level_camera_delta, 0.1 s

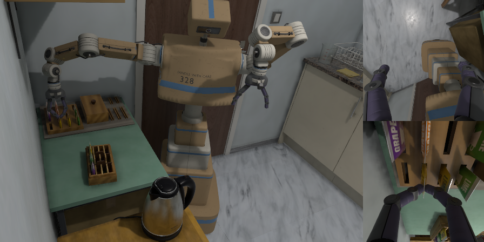R -545 850 1268, 9 98 -19, 90 0 43, 0, tips 0 -6 145, 0 8 146. L 366 599 1115, 0 100 0, -100 0 0, 126, tips 0 75 146, 0 -74 147. Base. Camera 937, 6 54 84, 99 -10 0

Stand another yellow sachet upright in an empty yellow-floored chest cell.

R500500500t500521487i500469479 L500500500500500500500 B500500500
